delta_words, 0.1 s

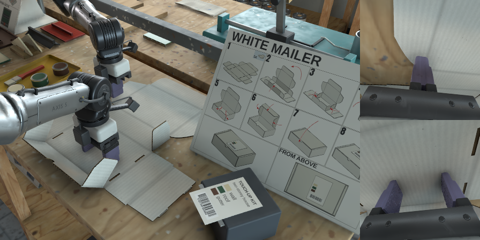R -192 589 625, 0 100 0, 76 0 -66, 72. L -185 573 860, 4 100 -3, 76 -5 -65, 0. Base. Camera 604, 0 62 79, 100 0 0

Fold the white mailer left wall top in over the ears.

R left 2 down 9 ccw 1 open 1 L near 2 open 1 B500500500
